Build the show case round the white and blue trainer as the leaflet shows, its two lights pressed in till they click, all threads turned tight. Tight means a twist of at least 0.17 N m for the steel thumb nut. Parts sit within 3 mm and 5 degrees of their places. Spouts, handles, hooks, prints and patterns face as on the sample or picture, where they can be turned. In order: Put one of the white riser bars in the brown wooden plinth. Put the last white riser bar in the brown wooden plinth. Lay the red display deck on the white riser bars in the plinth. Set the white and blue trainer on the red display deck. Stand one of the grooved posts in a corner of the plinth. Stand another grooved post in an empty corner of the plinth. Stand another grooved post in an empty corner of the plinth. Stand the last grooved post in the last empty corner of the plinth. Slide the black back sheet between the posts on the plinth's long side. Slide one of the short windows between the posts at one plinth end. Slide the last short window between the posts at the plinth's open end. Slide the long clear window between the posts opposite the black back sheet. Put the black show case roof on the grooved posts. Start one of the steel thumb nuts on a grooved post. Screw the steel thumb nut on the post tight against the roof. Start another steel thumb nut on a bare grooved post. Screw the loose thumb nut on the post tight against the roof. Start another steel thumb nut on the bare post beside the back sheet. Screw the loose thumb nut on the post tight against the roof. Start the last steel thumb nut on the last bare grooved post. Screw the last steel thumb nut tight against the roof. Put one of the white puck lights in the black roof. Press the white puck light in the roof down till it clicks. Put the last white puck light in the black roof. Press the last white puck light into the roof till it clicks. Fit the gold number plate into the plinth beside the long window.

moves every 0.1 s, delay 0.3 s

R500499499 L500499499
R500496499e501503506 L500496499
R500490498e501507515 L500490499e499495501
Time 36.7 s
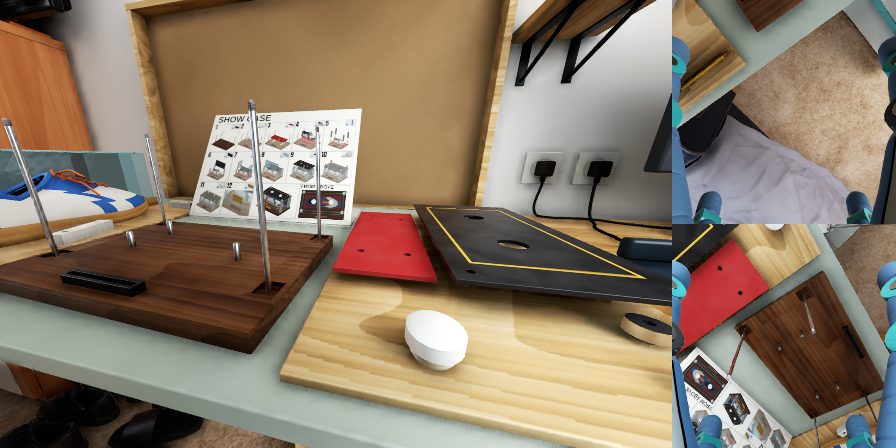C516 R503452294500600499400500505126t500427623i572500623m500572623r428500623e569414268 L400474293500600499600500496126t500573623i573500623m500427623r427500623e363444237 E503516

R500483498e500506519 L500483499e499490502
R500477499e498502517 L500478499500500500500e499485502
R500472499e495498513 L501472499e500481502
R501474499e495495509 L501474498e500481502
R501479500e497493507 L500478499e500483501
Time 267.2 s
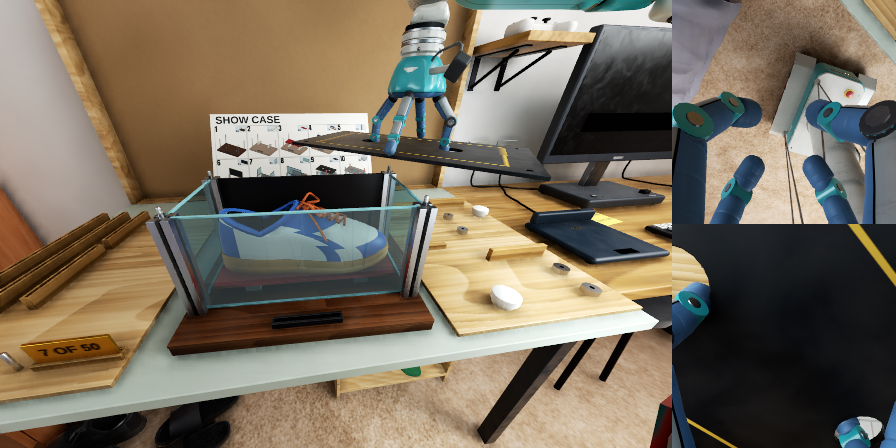C529 R531520349500600500412501548099t500442623i595500610m500555623r406500610e601471325 L393511241500600500490500599040t500526623i526500623m500473624r474500623e373452172 E468529

R459498481500482500500
R458498480500482500500e460503508
R457498480500482500500e458502506
R459499481500483500500e459504503
R462501482500485500500e462504501
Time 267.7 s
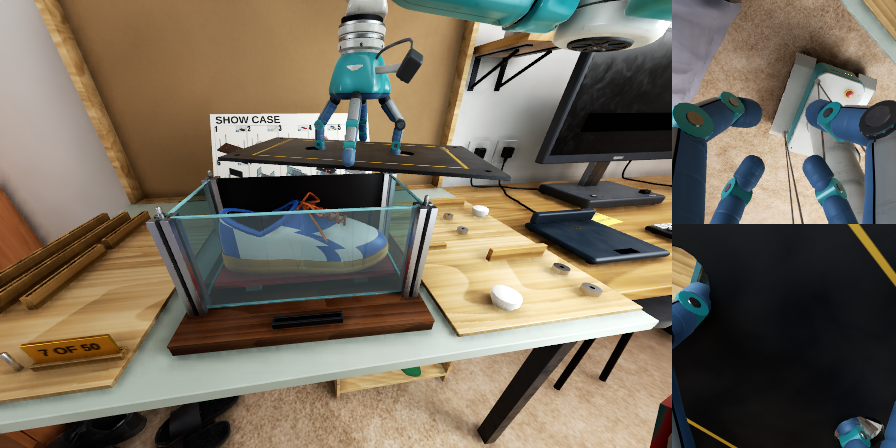C529 R508521339501600500401501515099t500442623i595500610m500555623r406500610e581476332 L393511241500600500490500599040t500526623i526500623m500473624r474500623e373452172 E468529

R475507487500490501500e476504500
R488512493500495501500
R497507498
hold
R501498499500500500500
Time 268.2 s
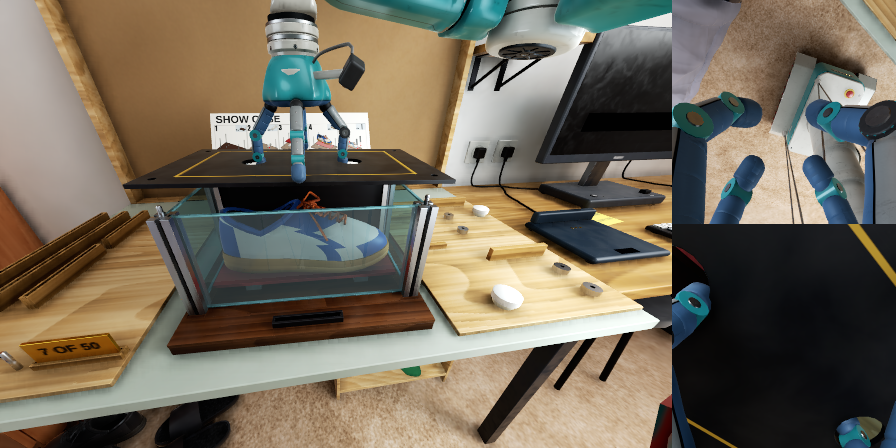C529 R490524330501600500401501489099t500442623i595500610m500555623r406500610e561477334 L393511241500600500490500599040t500526623i526500623m500473624r474500623e373452172 E468529

hold
R501497499
hold
hold
R501497498
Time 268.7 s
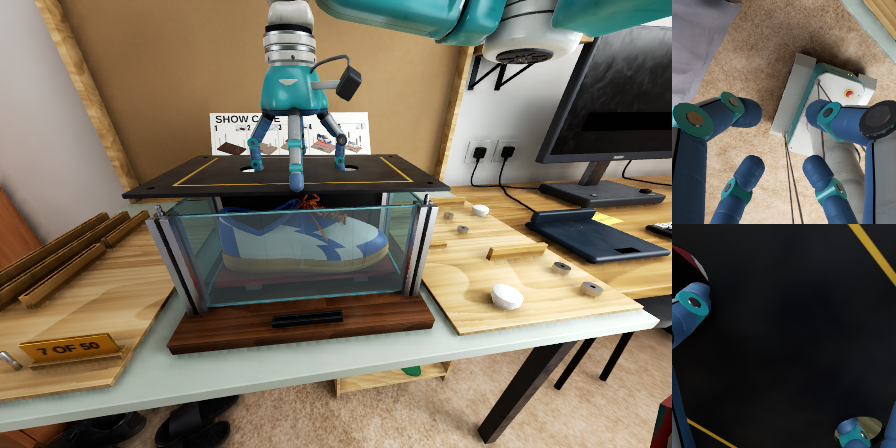C529 R489525330501600500401501488099t500442623i595500610m500555623r406500610e560478333 L393511241500600500490500599040t500526623i526500623m500473624r474500623e373452172 E468529

hold
hold
hold
R500501499
R500503499
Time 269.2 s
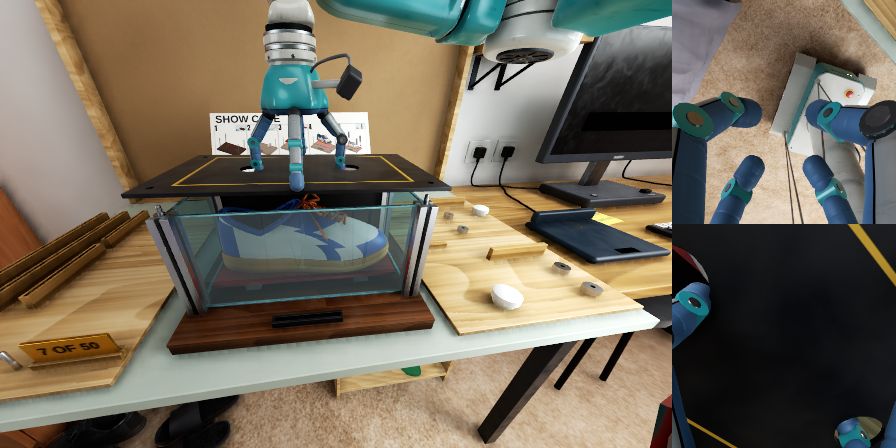C529 R489525330501600500401501488099t500442623i595500610m500555623r406500610e560478333 L393511241500600500490500599040t500526623i526500623m500473624r474500623e373452172 E468529

R501502499
hold
hold
hold
R500498500
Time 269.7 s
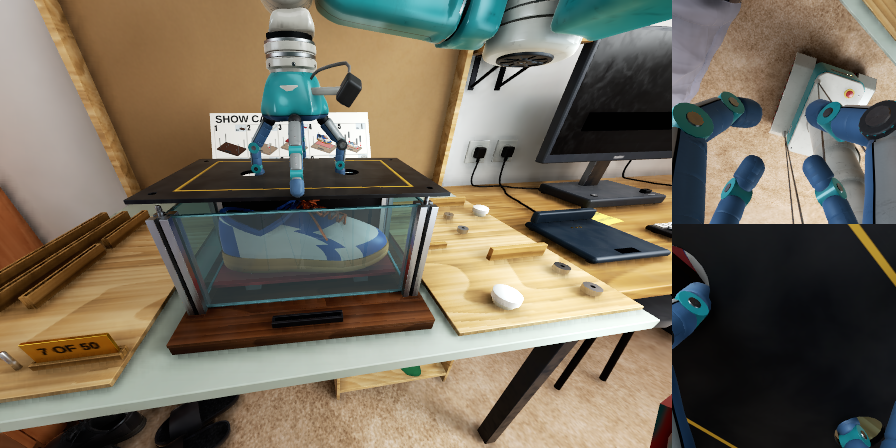C529 R489527330501600500401501488099t500442623i595500610m500555623r406500610e560479333 L393511241500600500490500599040t500526623i526500623m500473624r474500623e373452172 E468529

R500499500
R500500500
R500501500
R500502499
R501502499
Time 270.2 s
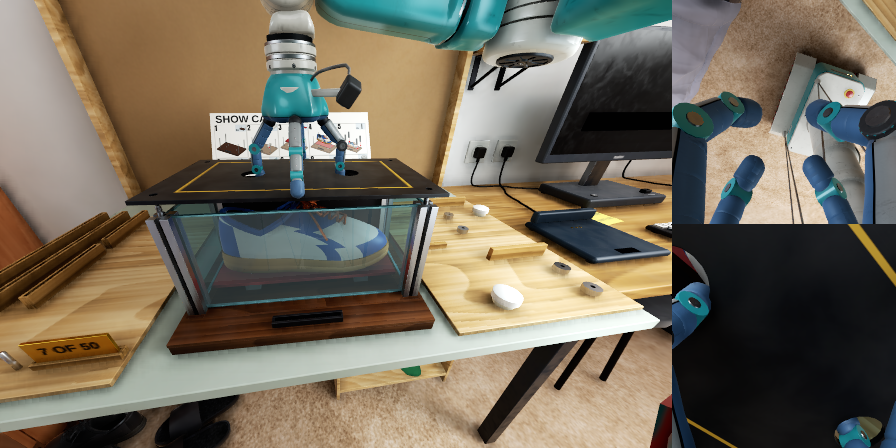C529 R489527330501600500401501488099t500442623i595500610m500555623r406500610e560479333 L393511241500600500490500599040t500526623i526500623m500473624r474500623e373452172 E468529

R501502499
R501502499
R500501499
hold
hold
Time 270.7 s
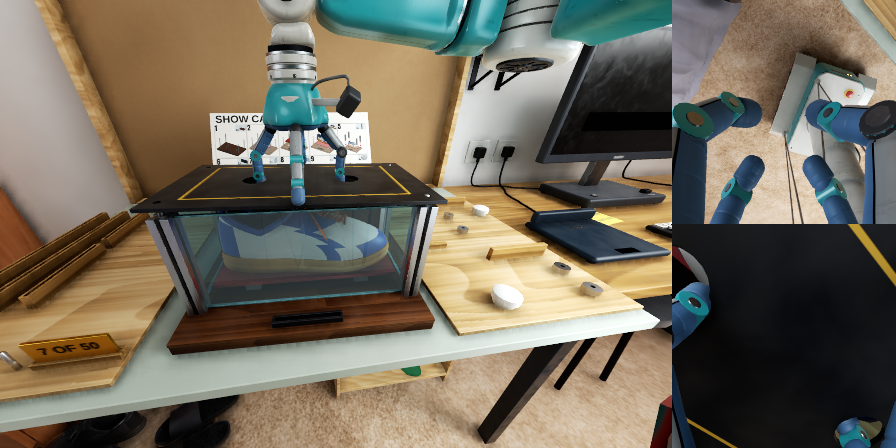C529 R489530330501600500401501488099t500442623i595500610m500555623r406500610e560481333 L393511241500600500490500599040t500526623i526500623m500473624r474500623e373452172 E468529

hold
R501500498500500499500
R501502498501500498500
R500501499
hold
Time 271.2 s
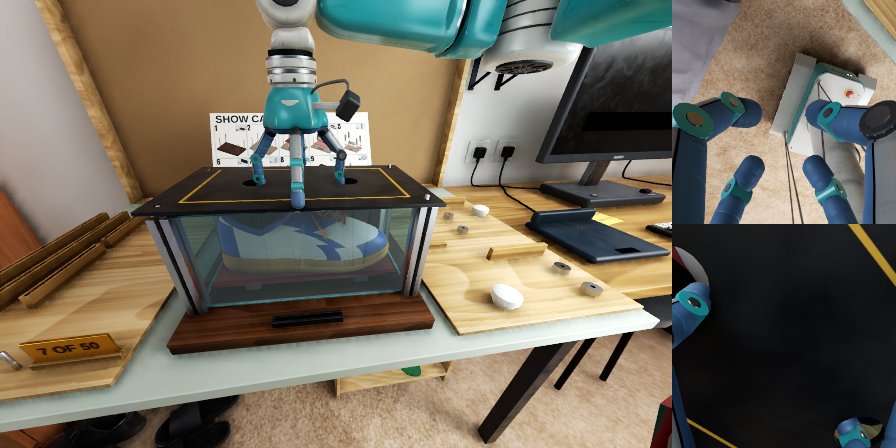C529 R489530330501600500401501488099t500442623i595500610m500555623r406500610e560481333 L393511241500600500490500599040t500526623i526500623m500473624r474500623e373452172 E468529

R501498499
hold
R501499499t500526498i496500503m500464494r504500503
Rt500509500i499500501m500487500r501500501
Rt500499500i499500500m500501500r499500500
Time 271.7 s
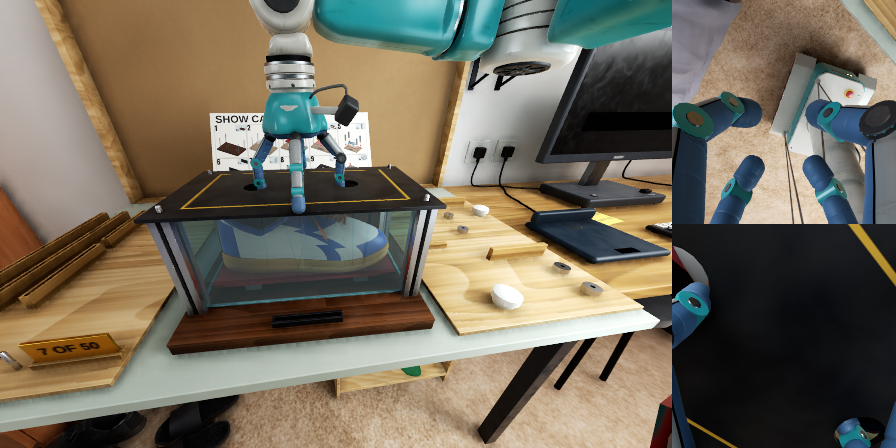C529 R489532330503600500401503488099t500442623i595500610m500554623r406500610e560482333 L393511241500600500490500599040t500526623i526500623m500473624r474500623e373452172 E468529

Rt500498500i499500501m500502500
Rt500497500m500502500r501500501
Rt500497500m500502501r499500500
R500499499i499500501m500502501
hold
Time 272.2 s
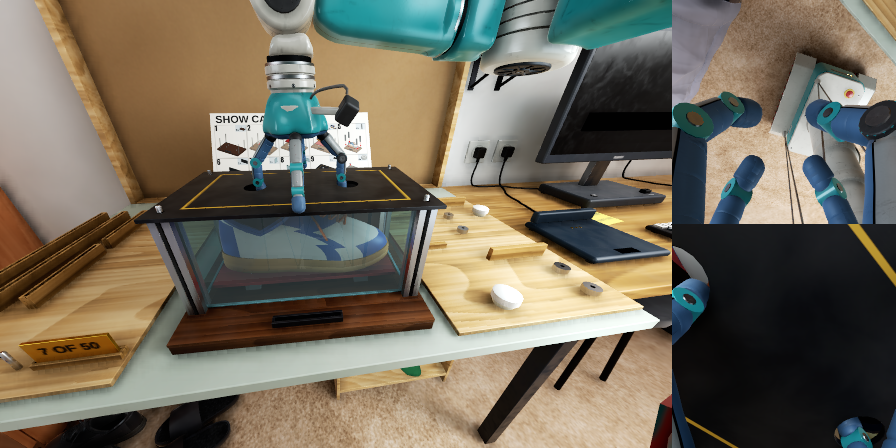C529 R489532330502600500401502488105t500439623i596500609m500558623r405500610e560482333 L393511241500600500490500599040t500526623i526500623m500473624r474500623e373452172 E468529

hold
hold
hold
R500489499t500494500m500507500r501500500
R501480499t500495500i499500500m500507499
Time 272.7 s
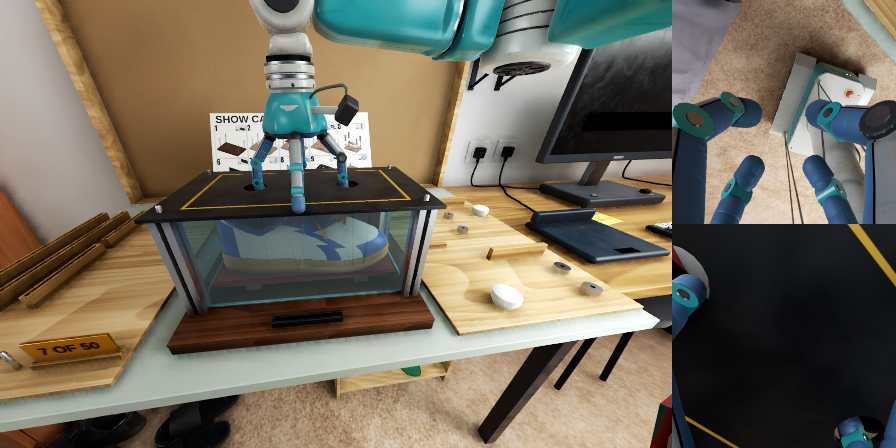C529 R489532330503600500401503488110t500437623i596500609m500560624r405500610e560482333 L393511241500600500490500599040t500526623i526500623m500473624r474500623e373452172 E468529

R501476499i501500499r497500497
R501477500r497500497
R501486500
Rm500501500
R500498499t500501500
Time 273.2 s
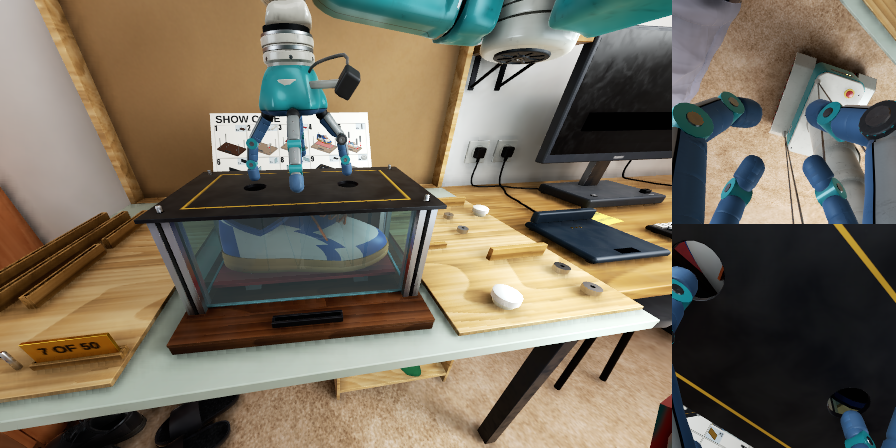C529 R489524330503600501401503488122t500432623i595500609m500567623r408500612e559479333 L393511241500600500490500599040t500526623i526500623m500473624r474500623e373452172 E468529

hold
Rr495500496
Rt500499500i497500503m500501500r498500498
Rt500497500i489500508m500502500r506500504
Rt500496500i482500512m500504500r516500510
Rt500496500i480500511m500504500r518500510
Ri486500507r514500507
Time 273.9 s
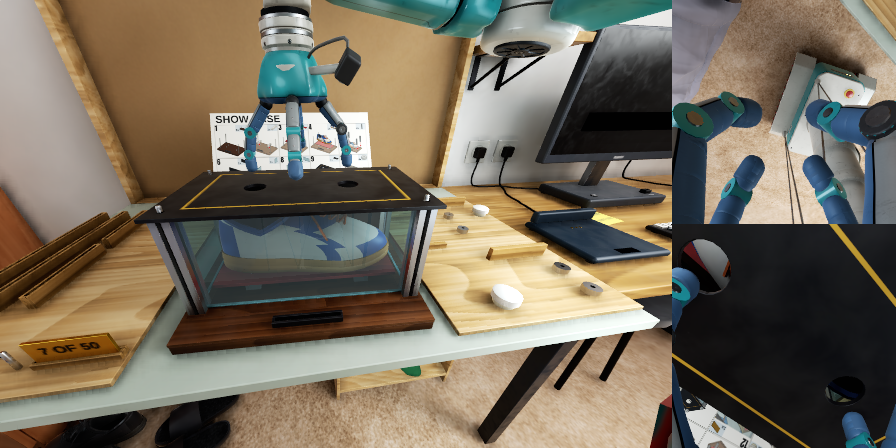C529 R489522330503600501401503488123t500432623i596500609m500568623r407500611e559477334 L393511241500600500490500599040t500526623i526500623m500473624r474500623e373452172 E468529

hold
hold
hold
R506494503500498500500
R514490508500495500500t500504500i494500500m500495500r505500500
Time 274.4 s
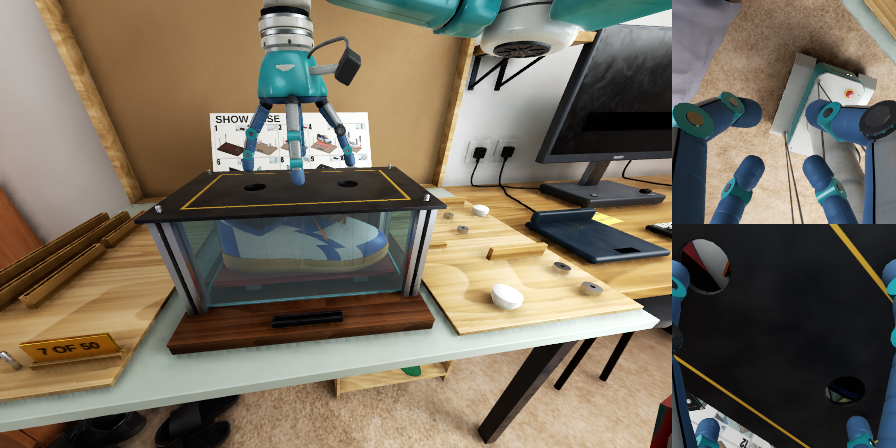C529 R489522330503600501401503488126t500427623i574500622m500573623r426500622e559477334 L393511241500600500490500599040t500526623i526500623m500473624r474500623e373452172 E468529

R526492516500490500500t500512500i487500500m500487500r513500500
R537497522500486500500t500511500i487500500m500488500r512500500
R544498526499483500500t500509500i488500500m500489500r512500500
R546498527499482500500t500506500i488500500m500489500r512500500
R545499527500482500500t500506500i488500500m500488500r512500500
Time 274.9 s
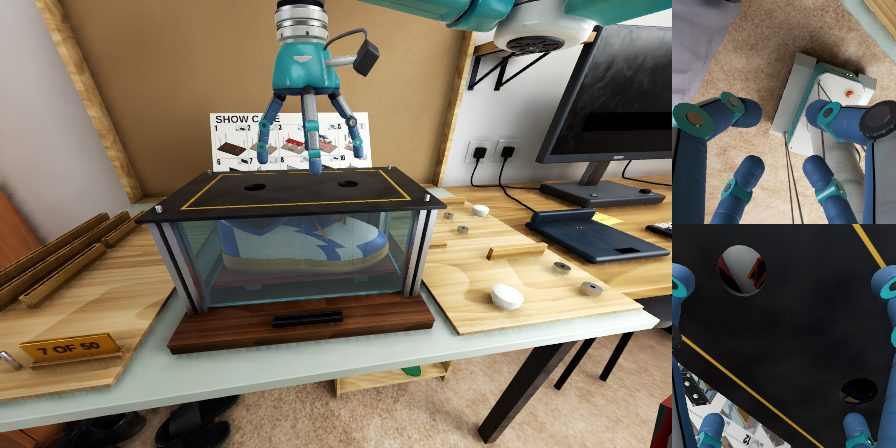C529 R495520334503600501402503480121t500432624i566500623m500567623r433500623e565475334 L393511241500600500490500599040t500526623i526500623m500473624r474500623e373452172 E468529

R545499527500482500500t500506500i488500500m500489500r512500500
R546499528500482500500t500507500i488500500m500489500r512500500e535491489
R545499527500482500500t500508500i488500500m500488500r512500500
R545499527500481500500t500509500i488500500m500488500r512500500
R544499527500481500500t500509500i488500500m500488500r512500500
